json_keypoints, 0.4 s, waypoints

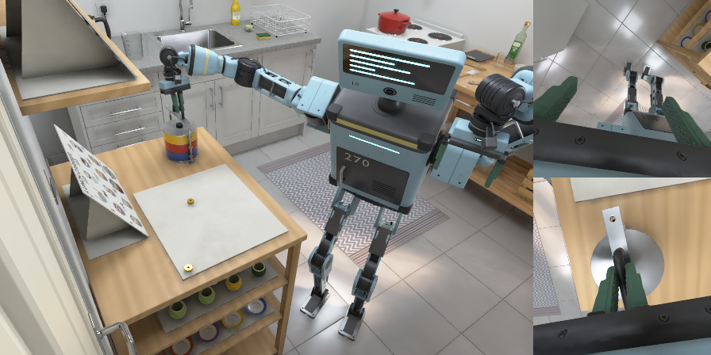R 240 -770 225, 8 23 -97, 95 -33 0, 11. L 341 266 435, 0 0 -100, 0 -100 0, 110. Base. Camera 1240 226 970, -69 -39 -62, -53 84 6
{"right": {"points": [230.0, -797.8, 341.3, 224.9, -765.3, 224.8, 254.2, -775.5, 224.8]}, "left": {"points": [340.4, 265.8, 554.9, 340.9, 200.5, 435.1, 340.7, 330.5, 434.8]}, "base": [0.0, 0.0, 0.000]}

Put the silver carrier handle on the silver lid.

{"right": {"points": [230.5, -797.9, 335.5, 230.4, -767.5, 219.0, 249.3, -774.0, 219.0]}, "left": {"points": [340.9, 265.6, 554.6, 341.1, 200.6, 434.6, 340.9, 330.6, 434.6]}, "base": [0.2, 0.2, 0.000]}
